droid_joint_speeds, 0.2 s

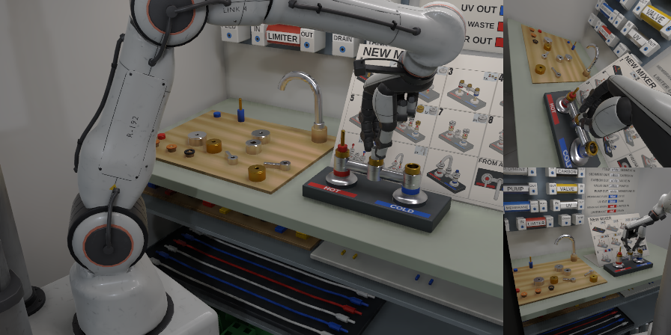R joints 30 15 91 15 90 -122, 584 -128 131, 0 6 -100, 57 82 5, 8, tips 20 53 176, 34 84 178, 9 82 177, -14 61 80, -31 60 72. Torso joints 387. Base. Camera -274 -738 587, 59 68 -43, 74 -67 -4

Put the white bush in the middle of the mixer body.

[0.03, 0.01, 0.07, 0.09, -0.04, -0.08, 1.00, 0.005, -0.001, 0.003, 0.000, -0.007, -0.003, 0.000, 0.000, 0.000, 0.000, 0.000, 0.000, 0.000, 0.000, 0.000, 0.000, 0.000, 0.000, 0.00]
